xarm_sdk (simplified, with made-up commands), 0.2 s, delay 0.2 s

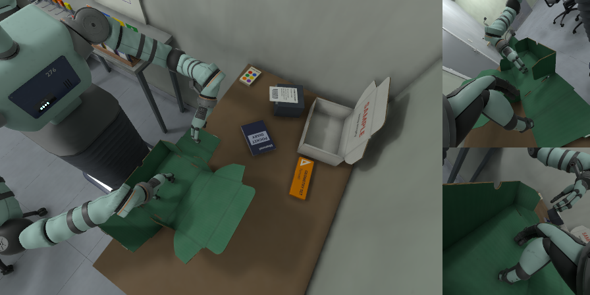R 527 -37 794, 14 2 -99, -1 100 2, 61, tips 10 2 104, 18 76 105, 3 75 105. L 543 188 882, 7 -5 -100, -16 99 -6, 51, tips 13 -7 104, 18 -70 105, 3 -71 105. Base. Camera 806 -107 1574, -22 37 -90, 85 53 1
right.set_servo_cartesian([527.3, -37.2, 794.4, 178.8, 8.0, -179.4])
right.set_gripper_position(646)
right.move_thumb(10.1, 1.8, 103.8)
right.move_index(17.9, 75.8, 105.0)
right.move_middle(3.4, 75.5, 105.1)
left.set_servo_cartesian([542.5, 187.5, 881.7, -176.5, 3.7, -170.8])
left.set_gripper_position(536)
left.move_thumb(12.9, -7.2, 104.4)
left.move_index(18.0, -70.1, 105.1)
left.move_middle(3.5, -71.1, 105.3)
base.move(0.0, 0.0, 0.0)

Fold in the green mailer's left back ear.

right.set_servo_cartesian([528.3, -38.8, 785.9, 178.4, 7.7, -179.5])
right.set_gripper_position(616)
right.move_thumb(12.2, 3.7, 104.2)
right.move_index(18.1, 73.9, 105.2)
right.move_middle(3.4, 75.7, 105.1)
left.set_servo_cartesian([575.0, 113.3, 873.1, -179.7, 14.1, -179.1])
left.set_gripper_position(475)
left.move_thumb(12.9, -10.2, 104.5)
left.move_index(17.9, -68.4, 105.2)
left.move_middle(3.5, -68.4, 105.3)
base.move(0.0, 0.1, 0.0)
